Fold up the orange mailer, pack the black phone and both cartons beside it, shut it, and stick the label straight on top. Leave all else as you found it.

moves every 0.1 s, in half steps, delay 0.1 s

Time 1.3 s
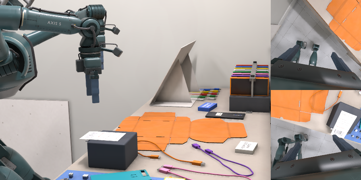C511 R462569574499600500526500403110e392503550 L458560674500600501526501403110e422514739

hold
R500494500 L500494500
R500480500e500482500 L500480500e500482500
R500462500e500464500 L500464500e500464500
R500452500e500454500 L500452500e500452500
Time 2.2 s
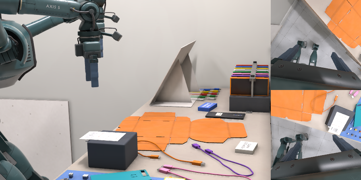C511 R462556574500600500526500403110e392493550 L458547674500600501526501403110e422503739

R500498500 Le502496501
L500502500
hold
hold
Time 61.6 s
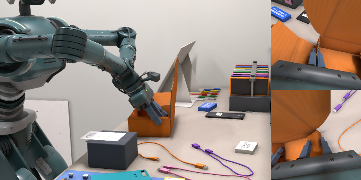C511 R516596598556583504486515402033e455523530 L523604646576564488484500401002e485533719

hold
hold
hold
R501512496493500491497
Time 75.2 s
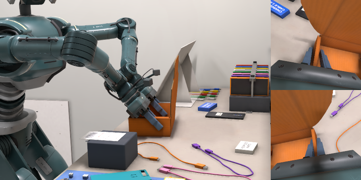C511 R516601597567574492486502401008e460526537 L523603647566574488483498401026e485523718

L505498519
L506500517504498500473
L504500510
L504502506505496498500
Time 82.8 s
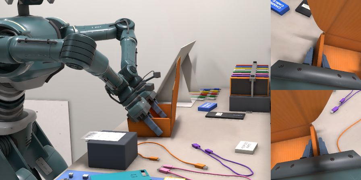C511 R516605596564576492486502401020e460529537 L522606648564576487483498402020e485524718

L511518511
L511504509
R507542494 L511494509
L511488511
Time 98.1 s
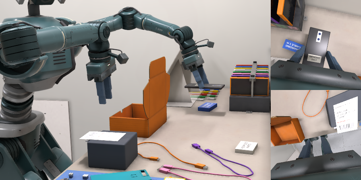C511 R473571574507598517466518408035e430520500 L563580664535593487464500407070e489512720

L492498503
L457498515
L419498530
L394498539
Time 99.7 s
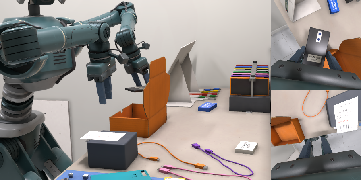C511 R473571574506598516465518408035e431520500 L503580661529593524561501421070e488505720

L469504378498430499500e536510353
L471510380498454499500e519514367
L477534396498478499500
L486566417
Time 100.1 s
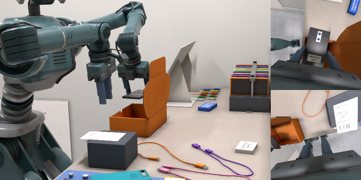C511 R473571574507598516465518408035e431520500 L497581637514593535593500462070e496507689

L500596452
L508608480498500499500e509574467
L510596496e507568483
L507572499
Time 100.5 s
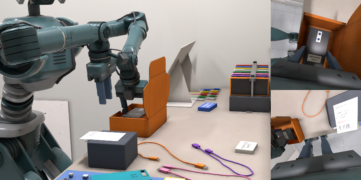C511 R473571574507598517466518408035e430520500 L496599625513593535594500465070e498519674

L504536500
hold
hold
L502504501500500500511
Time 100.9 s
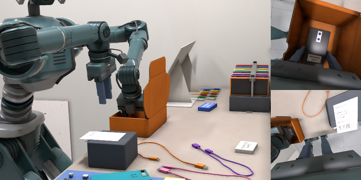C511 R473571574507598517466518408035e430520500 L497608625513593535594500465070e498525673

hold
hold
hold
hold
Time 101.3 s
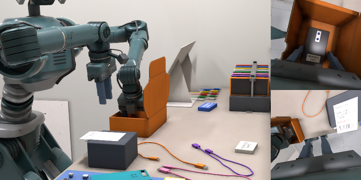C511 R473571574507598517465518408035e430520500 L498608624513593535594500466080e498525673

L494478504
L490436504
L491398507498502499500
L490382513497502501500
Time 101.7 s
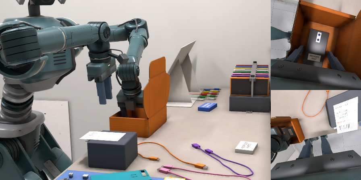C511 R473571574506598517466518408035e430520500 L496602625513593535594500466081e498522674

L501396539494504504500
L515424575489508506486
L525456603484512507500
L531478616484512509500
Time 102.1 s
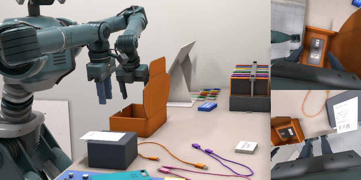C511 R473571574507598517466518408035e430520500 L497582633512595530593500462081e497510689

L531490620484512509500e459506656
L533492621484512507500e444514650
L533490621487510506500e433516635
L533490621491506505500e427520617
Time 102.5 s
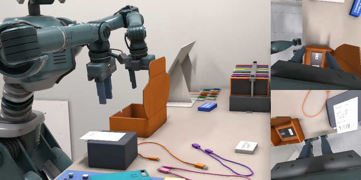C511 R473571574507598517466518408035e430520500 L503578657509598517589500454067e489511721

L544490615497504503500e434518590
L560492604500502500500e448512559
L585494569503500499500e484504517
L606494525503500497500
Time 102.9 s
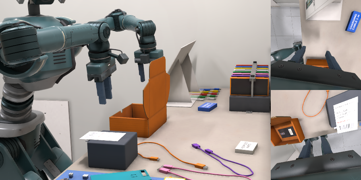C511 R473571574507598517466518408035e430520500 L512576681507599512587500451067e475514741

L619498488505500498500
L621500467506500496500
L620500458514500493500
L620502458526500484500
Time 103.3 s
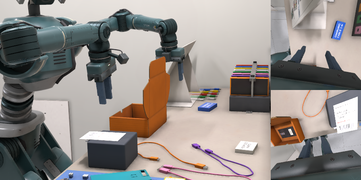C511 R473571574507598517465518408035e430520500 L535576682508599515587501451067e483514731

L614520473532500480500
L606544493534500479500
L586562517534500479500
L558570532534500479500
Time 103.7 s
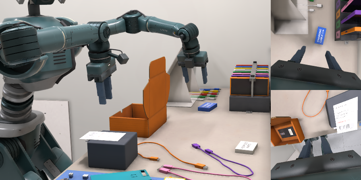C511 R473571574507598517466518408035e431520500 L559580678518592534587501452067e495517709

L532554528526500483500
L513528512
hold
hold
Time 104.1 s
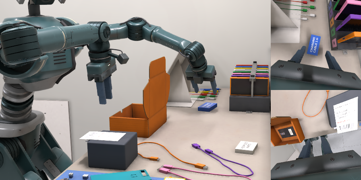C511 R473571574507598517466518408035e430520500 L567590683527582550587500452067e497522702

hold
hold
hold
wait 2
L505520515
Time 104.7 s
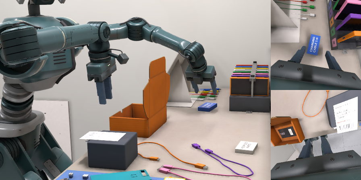C511 R473571574507598517466518408035e430520500 L567590683528582550587500451067e497522702

L509540532
L510552539500502500500
L511552530
L510552523
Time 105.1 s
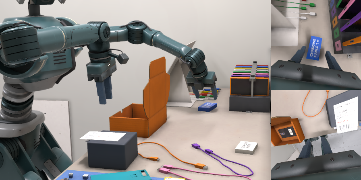C511 R473571574507598517466518408035e430520500 L569598688528582550587500451067e497526704

L508548518
L506538513
L503526508
L501514503
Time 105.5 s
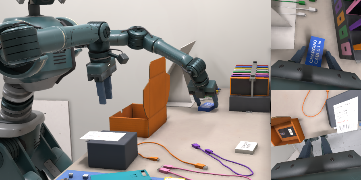C511 R473571574507598517466518408035e430520500 L570607692528582550587500450067e497532704

L502504501
hold
L501500498500500500497
hold
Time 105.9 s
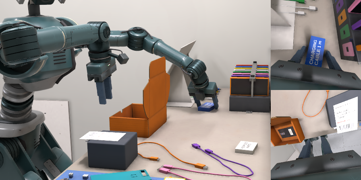C511 R473571574507598517466518408035e430520500 L570608692528582550587500450066e497533703

L500500500500500500497
hold
L500500500500500500497
hold
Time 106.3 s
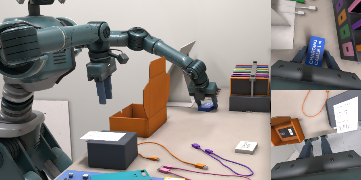C511 R473571574507598517466518408035e430520500 L570608692528582550587500450059e498533703

L500500500500500500497
hold
L500500500500500500497
hold
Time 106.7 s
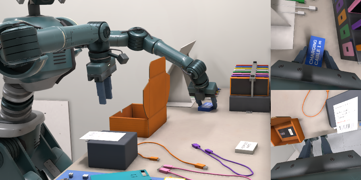C511 R473571574507598517466518408035e430520500 L571608692528582550587500450053e498533703

L500500500500500500497
hold
L500500500500500500497
hold
L500500500500500500497
L500500500500500500497
L500500500500500500497
hold
L500500500500500500497
L499494497
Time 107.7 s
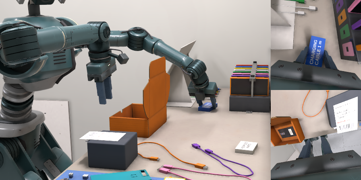C511 R473571574507598517466518408035e430520500 L570608692528582550587500451049e498533703

L495460485e501470503
L488422471495500502500e499448508
L479394457480500511500
L466390450466500521500
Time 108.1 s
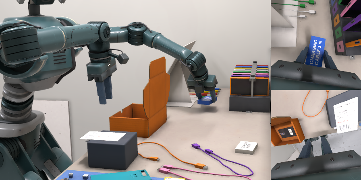C511 R473571574506598517465518408035e430520500 L569598688527584547587500450049e497527704

L449396445458500524500
R506500496498500499500 L428414449458500524500
R539506479495502491500 L405442475467500519500
R578512460489504485500 L386470506478498513500
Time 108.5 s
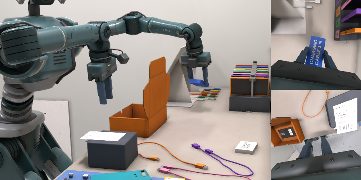C511 R474571573507598516466517408035e431520500 L557578677513597522587500451049e494517712

R604518449484506481500 L374490529
R616518448481506477500e532500513 L373498537e436490595
R620518447481506473500e536500517 L371502536
R624516449481506473540e538498518 L373504526501500503500
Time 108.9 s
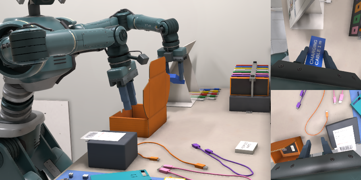C511 R496574563522597505464512408035e435521502 L532575683510598515587499451049e483514732

R626516454479506472540 L383508490506498500500
R629514457478506469540 L401512447514494497500
R631518464480506470540 L427512408522490494500
R631522475481506473540 L450514383528488490500
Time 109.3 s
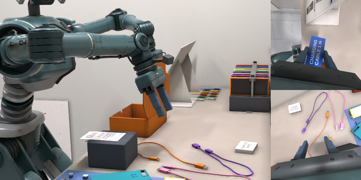C511 R522578553540591489461506408060e444522507 L509577678512597522588500453049e477513739

R632524493481506473536 L464514371529488488500
R632528510481506473500 L468514371529488488500e570484310
R627532527484504476500 L467512373529488488500e542482304
R622532540488502482500 L467514373529490488500e513476296
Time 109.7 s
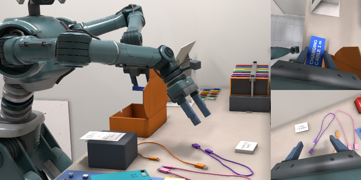C511 R549583552554580476458501409096e459525517 L502579652517589543592501461049e494509706

R610530542492502488500 L470524376519494490500e489480314
R593526537 L475540386509496495500e479504349
R555516524 L486576421e489548399
R522504511 L500604457e502574442
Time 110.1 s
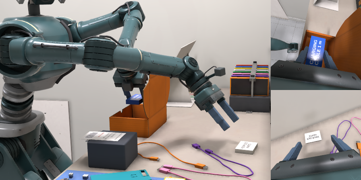C511 R570590560559576471456499410100e474531536 L496585628520582554594500466049e494507668

L509604484e508578475
L509580495e506562490
L504546500e502532494
Le500510496
